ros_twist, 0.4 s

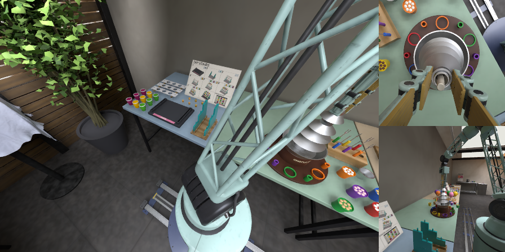R -296 -515 1119, 0 1 -100, 64 76 0, 36. Base. Camera 21 141 1443, 35 -59 -73, -86 -51 0

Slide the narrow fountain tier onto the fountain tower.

twist: {linear: {x: 0.001, y: 0.000, z: -0.038}, angular: {x: 0.00, y: 0.00, z: 0.00}}
gripper: {position: 0.027}
cmd_vel: {linear: {x: 0.000, y: 0.000}, angular: {z: 0.000}}
